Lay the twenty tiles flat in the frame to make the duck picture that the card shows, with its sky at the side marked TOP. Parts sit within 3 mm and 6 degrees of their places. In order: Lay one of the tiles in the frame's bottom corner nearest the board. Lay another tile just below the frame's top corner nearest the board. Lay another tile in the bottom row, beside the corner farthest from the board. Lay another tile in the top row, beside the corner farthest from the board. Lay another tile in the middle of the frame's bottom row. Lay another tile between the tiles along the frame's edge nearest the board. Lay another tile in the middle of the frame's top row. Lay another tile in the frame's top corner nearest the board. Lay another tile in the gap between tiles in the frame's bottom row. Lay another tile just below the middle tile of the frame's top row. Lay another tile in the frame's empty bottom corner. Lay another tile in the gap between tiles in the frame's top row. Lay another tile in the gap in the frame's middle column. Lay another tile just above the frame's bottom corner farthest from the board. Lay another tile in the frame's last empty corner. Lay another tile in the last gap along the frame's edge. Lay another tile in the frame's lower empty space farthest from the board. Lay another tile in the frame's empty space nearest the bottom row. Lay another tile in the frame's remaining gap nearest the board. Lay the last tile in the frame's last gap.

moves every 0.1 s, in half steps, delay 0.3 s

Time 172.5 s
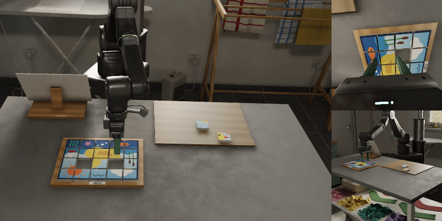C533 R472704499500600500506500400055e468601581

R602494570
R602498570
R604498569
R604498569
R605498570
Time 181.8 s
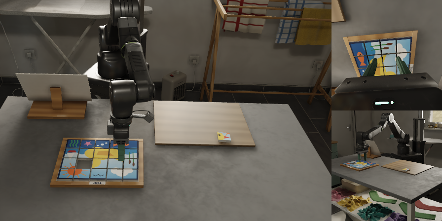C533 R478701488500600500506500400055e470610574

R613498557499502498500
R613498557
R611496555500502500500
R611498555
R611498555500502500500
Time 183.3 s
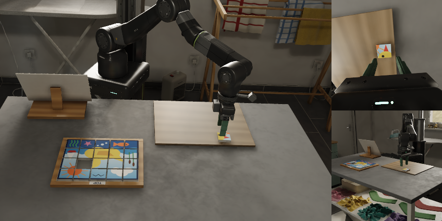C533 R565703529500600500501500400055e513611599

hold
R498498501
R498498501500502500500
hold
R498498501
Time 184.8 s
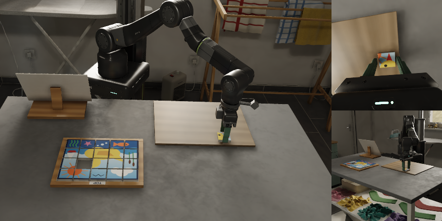C533 R569711531500600500499500400055e517616599

hold
R498498501499500498495
hold
hold
hold
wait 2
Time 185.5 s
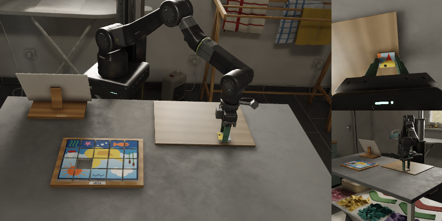C533 R569711531500600500499500400047e516615599

R497498500
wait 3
R500480503
R496460501
R485452497500510500500
R466458489500522500500
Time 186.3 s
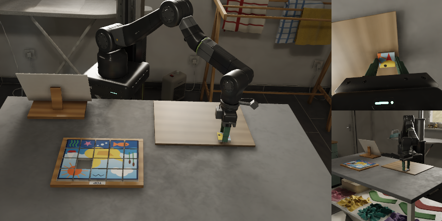C533 R569711531500600500499500400047e516615598

R437464478500544500500
R410470466500564500500
R392482460500574500500
R386490457501580502500
R384494458501582502500
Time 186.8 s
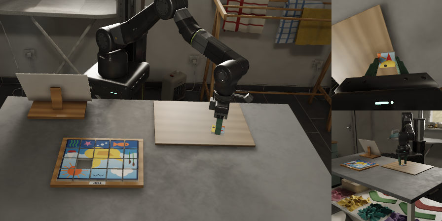C533 R559700527500600500475500403047e511609599

R386498457500582500500
R384498458500582500500
R384498458500582500500
R386498457498582501500
R386498457498582501500
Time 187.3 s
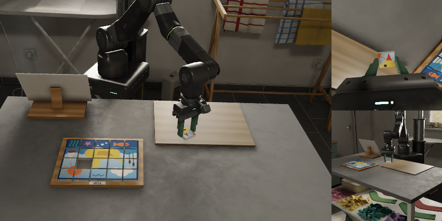C533 R528699515500600500415500447047e495601593

R386498457500582500500
R384498458500582500500
R384498458500580500500
R385498460500580500500
R387498459498582501500
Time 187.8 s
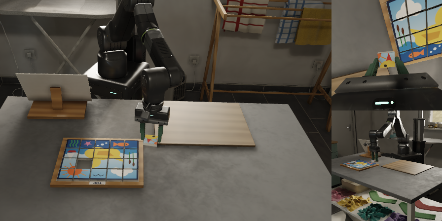C533 R497699503500600500403500522047e480600586

R386500457500582503500
R386506457500582500500
R387512459500580500500
R403516467500568500500
R426516474498554501500
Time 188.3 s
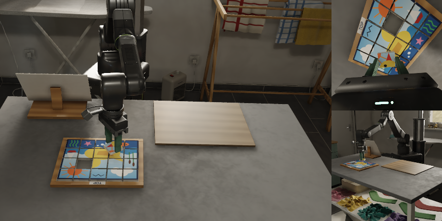C533 R466699491500600501446500584047e466604577

R455512484498532501500
R478506494498514501500
R493502501
R500498503500502500500
hold
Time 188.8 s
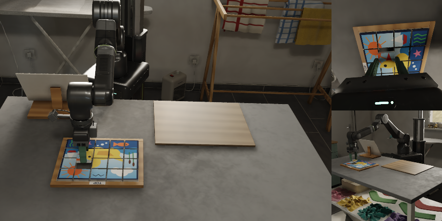C533 R446703483500600500492500600047e455611570

R498498501
R498502501
R500514503
R501526504
R500528503
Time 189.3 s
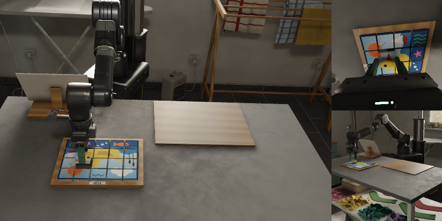C533 R445704483500600500494500600047e454612569

R500522503
R500512503
R498504501
R498500501
hold
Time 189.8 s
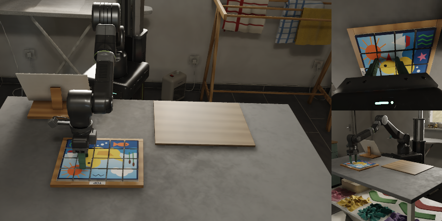C533 R445711483500600500494500600047e455614568

R500498503
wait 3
R500498503500500500510
R498498504500500500508
hold
hold
R498498501
hold
